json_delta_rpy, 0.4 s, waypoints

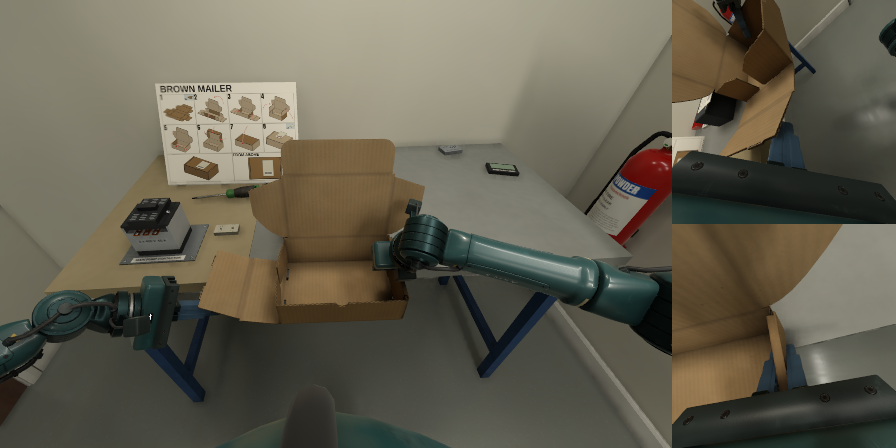R 510 -154 885, 52 0 -85, -2 -100 -1, 9. L 431 207 877, 36 -76 -54, -56 29 -77, 0. Base. Head -4 41. Camera 112 -6 1353, 75 -5 -65, -7 -100 0

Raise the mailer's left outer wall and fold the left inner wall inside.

{"right": {"position": {"x": -0.7, "y": 0.0, "z": -5.9}, "rotation": {"roll": 0.0, "pitch": 0.8, "yaw": -0.2}, "grip": 0.00}, "left": {"position": {"x": 11.9, "y": -45.3, "z": 38.5}, "rotation": {"roll": 0.9, "pitch": -9.5, "yaw": -9.3}, "grip": 0.12}, "base": {"forward": 0.0, "left": -0.1, "turn_left": 0.0}}
